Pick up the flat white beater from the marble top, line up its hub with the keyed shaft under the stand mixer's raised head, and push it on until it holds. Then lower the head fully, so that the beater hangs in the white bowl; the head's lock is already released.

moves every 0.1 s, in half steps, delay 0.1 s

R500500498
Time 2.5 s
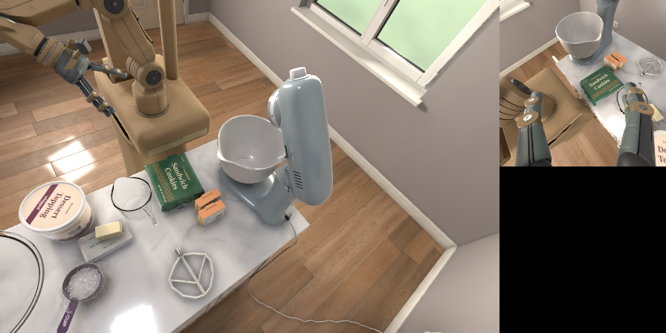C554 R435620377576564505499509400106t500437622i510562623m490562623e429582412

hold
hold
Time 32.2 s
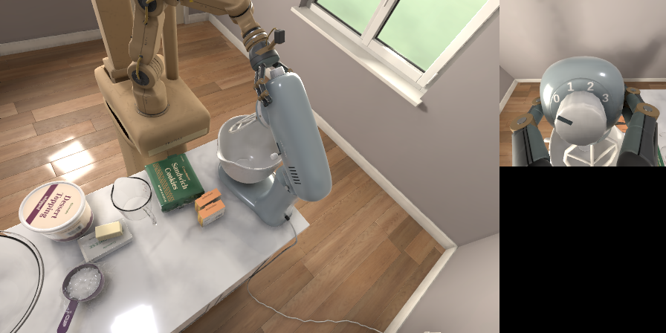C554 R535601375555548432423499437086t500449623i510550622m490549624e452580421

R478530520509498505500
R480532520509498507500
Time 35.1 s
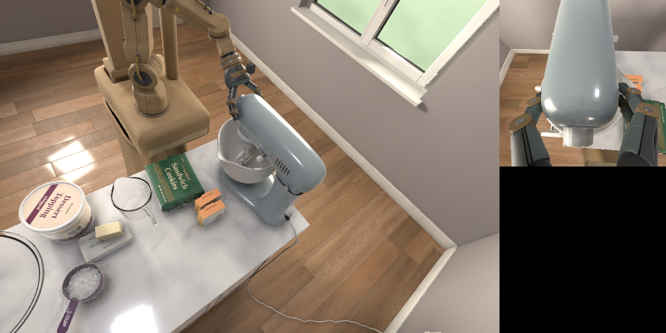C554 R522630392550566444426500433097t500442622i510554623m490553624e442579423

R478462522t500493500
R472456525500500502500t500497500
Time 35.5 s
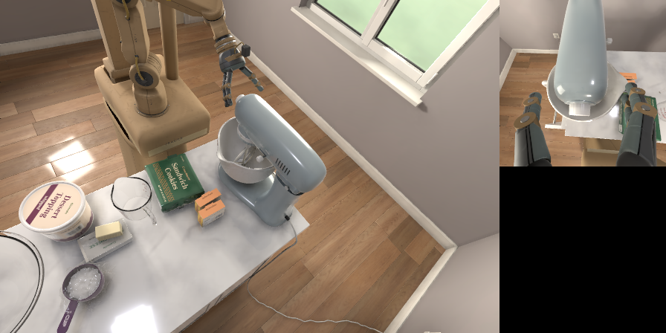C554 R516620398550566444426500433106t500435622i510564622m490562623e435580422

R476454522
R482460518
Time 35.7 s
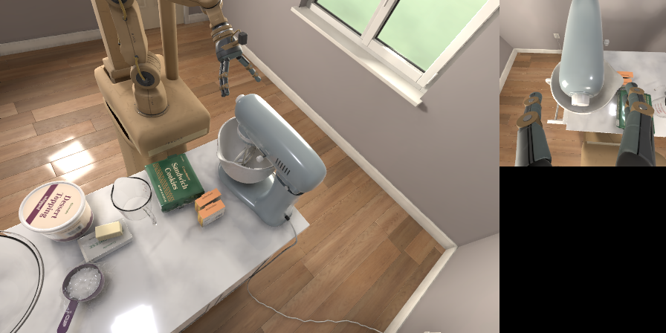C554 R513615401550566444426500433106t500436622i510564623m490563623e433580422

R487472511i500499500
R492482505
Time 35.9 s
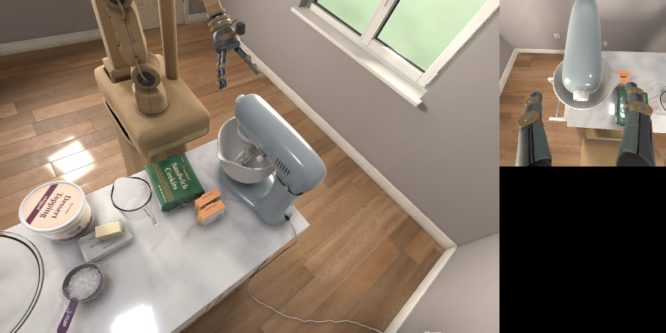C554 R512612403550567444426500433106t500436622i510563623m490563623e432580421

R496492500
hold
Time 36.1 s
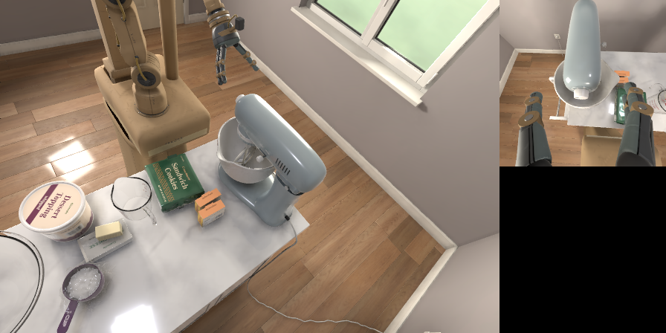C554 R511611404550567444426500433106t500436622i510562623m490563623e432580421

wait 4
R501500494
hold
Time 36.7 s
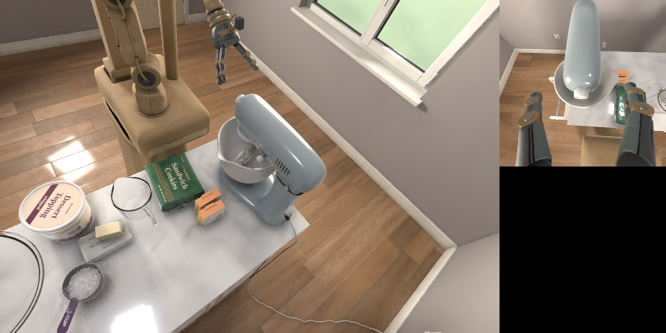C554 R511611404550567444426500433106t500436622i510562623m490563623e432580421

hold
hold
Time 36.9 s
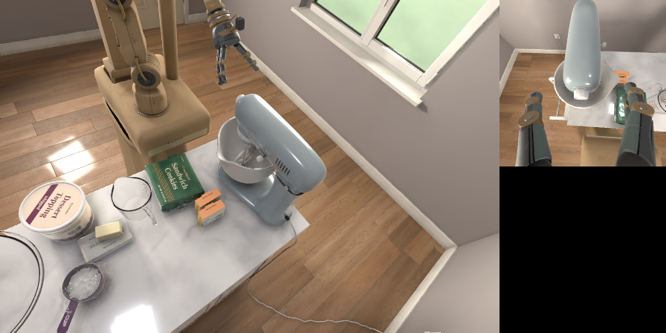C554 R512611403550567444426500433106t500436622i510562623m490563623e432580421

hold
hold
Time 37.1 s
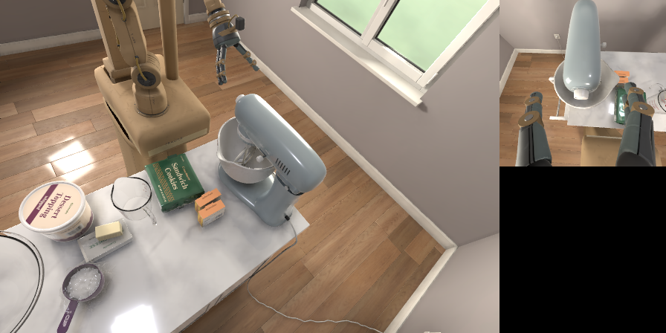C554 R512611403550567444426500433106t500436622i510562623m490563623e432580421

hold
hold
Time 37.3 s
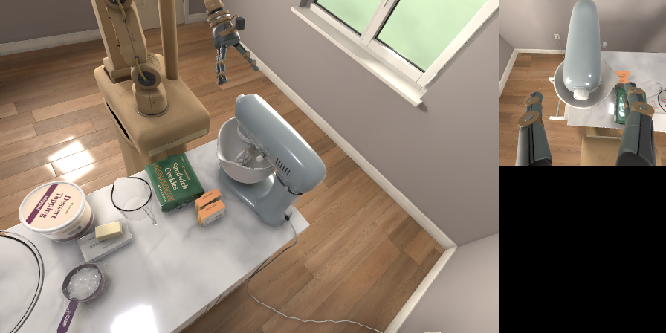C554 R512611403550567444426500433106t500436622i510562623m490563623e432580421

hold
hold
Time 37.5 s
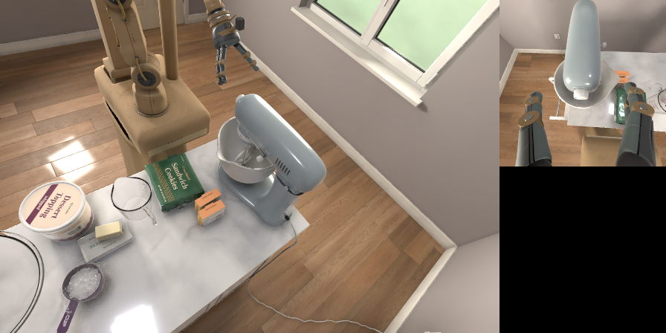C554 R512611403550567444426500433106t500436622i510562623m490563623e432580421

done
